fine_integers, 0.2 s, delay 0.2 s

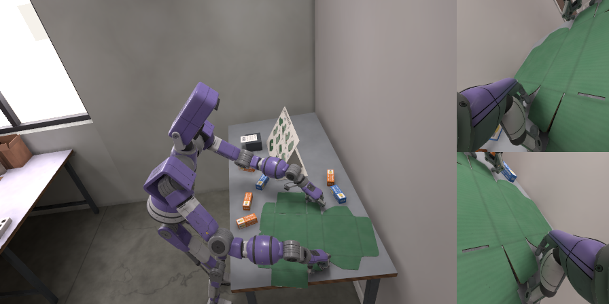R 643 -270 6, 16 -10 -98, 84 53 8, 31, tips 12 15 108, 16 77 107, 6 43 74, -10 40 66. L 647 109 5, 16 10 -98, -84 54 -8, 31, tips 13 -14 108, 16 -78 108, 6 -44 74, -10 -40 66. Base. Camera 591 -1043 1226, -24 78 -58, 97 18 -17
64341,-26961,573,14333,25824,-213,3065,1188,1475,10761,1619,7739,10736,629,4342,7390,-1003,4030,6618,64705,10913,485,-14159,25912,152,3130,1269,-1435,10758,1587,-7766,10787,608,-4365,7441,-1003,-4023,6620,0,0,0

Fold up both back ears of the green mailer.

64431,-25390,4158,14004,26395,150,2894,2029,1684,10647,1619,7754,10741,630,4341,7330,-1002,4029,6543,64598,9228,4111,-13800,26562,-315,2985,1869,-1535,10658,1554,-7767,10777,578,-4350,7422,-1003,-4023,6630,-2,-14,-3
